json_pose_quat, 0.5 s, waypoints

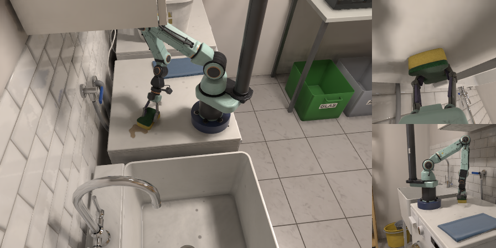R 169 -200 325, 56 11 -82, -20 98 0, 45. Camera 700 427 1215, -51 -41 -76, -62 78 0
{"arm": {"position": [0.169, -0.200, 0.325], "rotation": [0.300, -0.094, 0.949, 0.029], "gripper": 0.045}}

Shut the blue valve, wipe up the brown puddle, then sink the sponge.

{"arm": {"position": [0.216, -0.217, 0.324], "rotation": [0.299, -0.096, 0.949, 0.033], "gripper": 0.043}}
